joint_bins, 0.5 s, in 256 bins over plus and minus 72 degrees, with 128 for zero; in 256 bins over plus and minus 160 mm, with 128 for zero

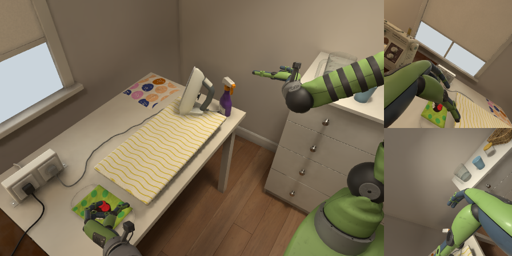R joints 1 -10 15 141 83 -77 36, 487 -412 460, 90 -37 -23, -42 -88 -22, 118, tips 15 -28 141, 23 110 144, 6 110 144. L joints 6 20 -11 128 -37 -42 72, 659 245 283, 53 -73 -44, -83 -54 -10, 41, tips 15 3 144, 15 -72 144, 6 -33 81. Torso joints 447. Camera 225 456 1012, 41 -59 -70, -82 -57 1

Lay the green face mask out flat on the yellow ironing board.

128 128 128 128 128 128 128 255 128 128 128 128 128 128 128 128 128 143 152 140 99 90 143 147 60 128 123 129 128 130 127 128 128 128 128
